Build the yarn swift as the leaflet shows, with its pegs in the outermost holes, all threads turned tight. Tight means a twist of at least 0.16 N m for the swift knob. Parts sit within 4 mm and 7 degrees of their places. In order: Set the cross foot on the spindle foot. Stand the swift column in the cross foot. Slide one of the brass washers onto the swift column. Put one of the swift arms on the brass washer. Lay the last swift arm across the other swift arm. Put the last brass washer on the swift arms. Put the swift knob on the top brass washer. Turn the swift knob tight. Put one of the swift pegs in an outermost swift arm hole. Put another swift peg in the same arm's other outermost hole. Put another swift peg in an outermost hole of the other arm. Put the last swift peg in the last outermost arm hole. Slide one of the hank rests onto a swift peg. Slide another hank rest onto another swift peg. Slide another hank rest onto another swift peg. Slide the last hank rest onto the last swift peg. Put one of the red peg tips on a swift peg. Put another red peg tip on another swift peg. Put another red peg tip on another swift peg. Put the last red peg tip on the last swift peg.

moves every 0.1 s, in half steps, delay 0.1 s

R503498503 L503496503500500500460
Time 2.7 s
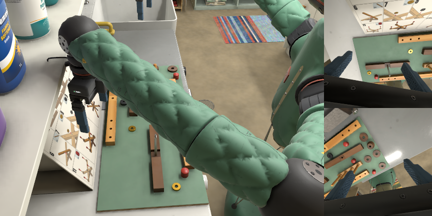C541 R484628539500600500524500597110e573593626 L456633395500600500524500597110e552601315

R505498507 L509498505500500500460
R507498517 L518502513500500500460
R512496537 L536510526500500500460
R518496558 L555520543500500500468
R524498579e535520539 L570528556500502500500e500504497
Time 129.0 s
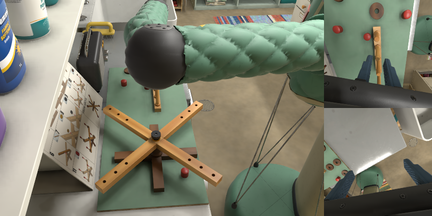C541 R499628597500600500524500597110e609568660 L495661490500600500598500480025e499573368

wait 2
L501498496
L501498493
hold
L501498496
hold
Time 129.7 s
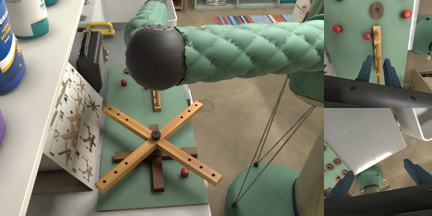C541 R499628597500600500524500597110e609568660 L494661490500600500598500480025e500573367

hold
L500510500500498500500
L500522500
L501538498
L500548497e491528513
L503554497e491528513
L501548498
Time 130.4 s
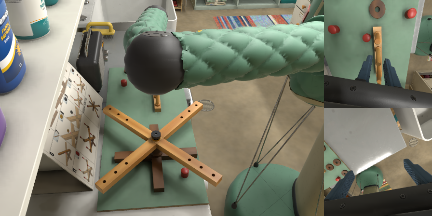C541 R499628597500600500524500597110e609568660 L494668490500600500598500481025e499577369

L501534498
L501520498
L503510497
hold
hold
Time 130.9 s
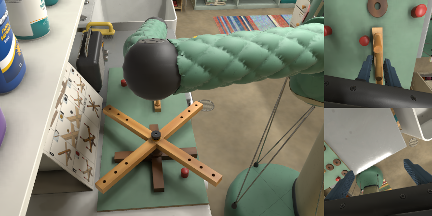C541 R499628597500600500524500597110e609568660 L494677490500600500598500481025e498581370

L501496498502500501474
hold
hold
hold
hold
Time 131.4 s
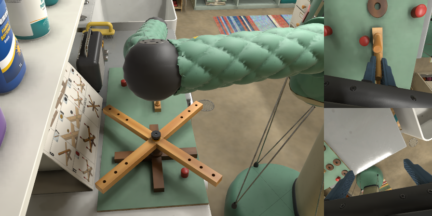C541 R499628597500600500524500597110e609568660 L494677490500600501598500481011e498581370

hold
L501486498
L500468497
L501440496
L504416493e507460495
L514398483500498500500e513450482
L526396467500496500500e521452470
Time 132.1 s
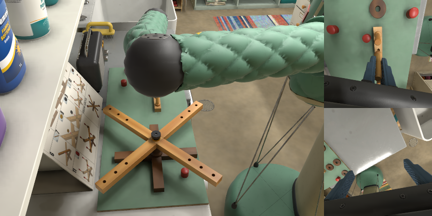C541 R499628597500600500524500597110e609568660 L494666490500600501598501481011e499576368

L543414445498488499500
L557430425498476499500
L568454410500466500500
L570472407500462500500e548496415
L572486406500460497500e551502420
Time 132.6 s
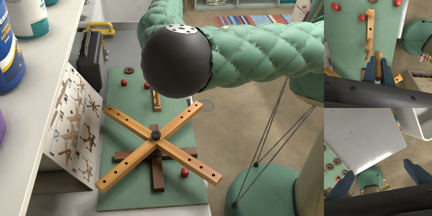C541 R499628597500600500524500597110e609568660 L506646475499600501600501497011e509566351

L572496409500460497500e554510417
L571508410498464499500e555522416
L565518416498470499500e553530427
L551528436498482499500e540530445
L535536457500492500500e525528469
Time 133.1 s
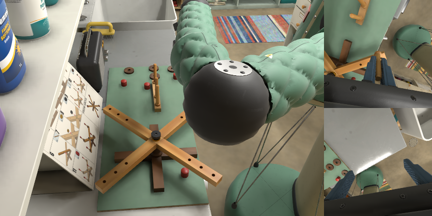C541 R499628597500600500525500597110e609568660 L524646453499600500596500529011e525569328

L521534476
L508524491
L504512498
hold
hold
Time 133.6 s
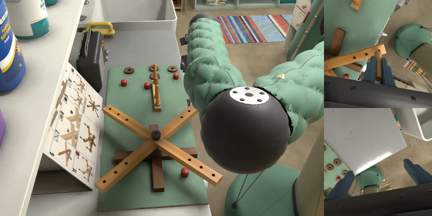C541 R499628597500600500524500597110e609568660 L528654446500600500595500532011e529574323

hold
hold
hold
L502498501
hold
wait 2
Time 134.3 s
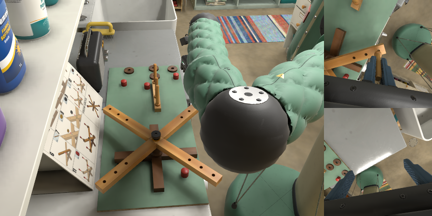C541 R499628597500600500524500597110e609568660 L529654447500600500595500532011e529574323

L504504501498498499500
L505510504
L503514503
L503514500
L503514500
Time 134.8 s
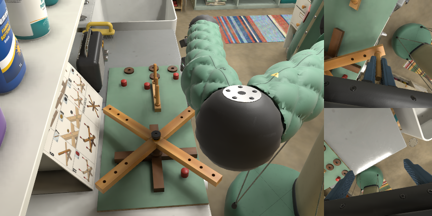C541 R499628597500600500524500597110e609568660 L529656447500600500594500533011e527574324

L503514500
L503512500
L501510498
hold
hold
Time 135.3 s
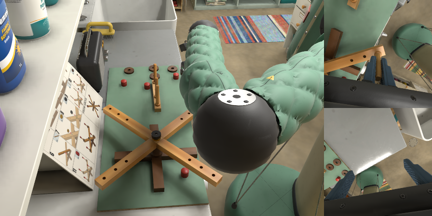C541 R499628597500600500524500597110e609568660 L529660447500600500594500533011e526576325

L503498500
hold
hold
L503496500
L503494500
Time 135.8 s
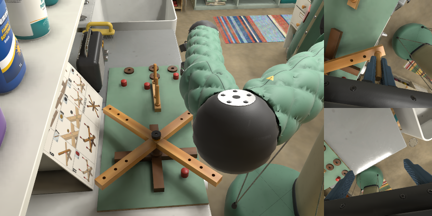C541 R499628597500600500524500597110e609568660 L529660447500600500594500533011e526576325

L503490500
L503488500
L503488500
L501490498
L501488498
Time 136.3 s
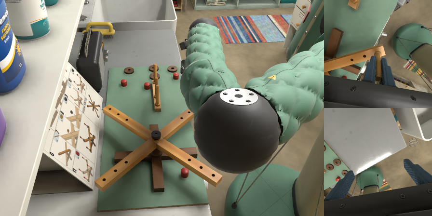C541 R499628597500600500524500597110e609568660 L529658447500600500594500533011e527576324

L503488500
L503486500
L503486500
L503482500e499488502
L503482500
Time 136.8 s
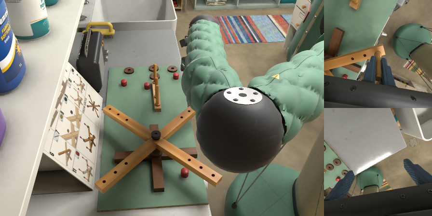C541 R499628597500600500524500597110e609568660 L529655447500600500594500533011e528575324

L503486500
hold
hold
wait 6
L501504498
L501510498502502501500
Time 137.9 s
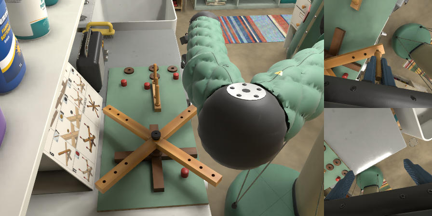C541 R499628597500600500524500597110e609568660 L529653447500600500594500533011e528573324

L501512498
L503512497
L501512498
L501512498
L503512500
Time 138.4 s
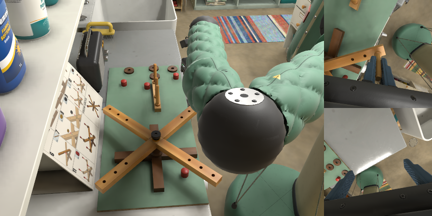C541 R499628597500600500524500597110e609568660 L529656447500600500595500532011e528575323

L503512500
L503508500
L503506500
L503504500
hold
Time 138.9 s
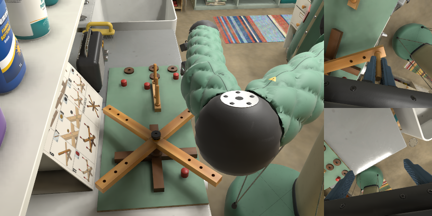C541 R499628597500600500524500597110e609568660 L529659447500600500595500532011e527576324

hold
hold
L501498498500500500513
hold
hold
hold
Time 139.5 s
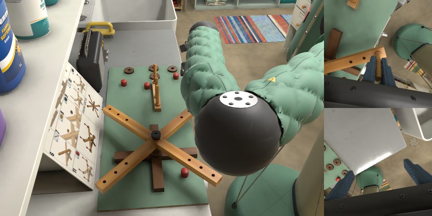C541 R499628597500600500524500597110e609568660 L529660447500600500595500532021e527577324

hold
hold
L503484500
L503468500
L503442500e504474501
L500424500e508462497
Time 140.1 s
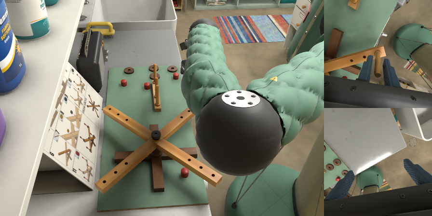C541 R499628597500600500524500597110e609568660 L529657447500600500595500532024e528576324

L493420505
L485436511500498500500
L462468525500492500500
L436502540500486500503
L422532549500480500500e446502565
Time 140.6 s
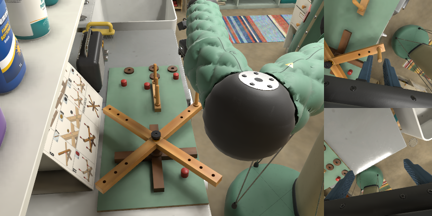C541 R499628597500600500525500597110e609568660 L526642448499600500594500533024e528568325

L419550554500476500500e442508569
L421556551500476500500e445516566
L426556545500478500500e450520563
L439548537502484501500
L452538530502490501500
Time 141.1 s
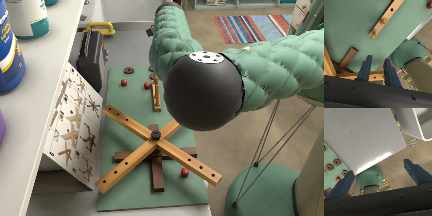C541 R499628597500600500524500597110e609568660 L504654462501600500585500552027e515570340

L467524519
L479516511
hold
L498500499
hold
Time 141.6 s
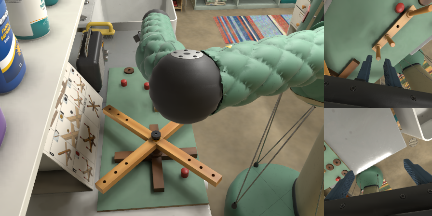C541 R499628597500600500524500597110e609568660 L495660467500600500583500556027e511573346

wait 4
L503498497
hold
hold
hold
L504510498
L504522498
L504540498
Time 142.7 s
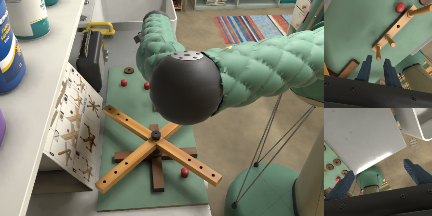C541 R499628597500600500524500597110e609568660 L496662467500600500583500556027e511573345

L503550497e487524518
L504554498
L503546500
L503536500
L501522498
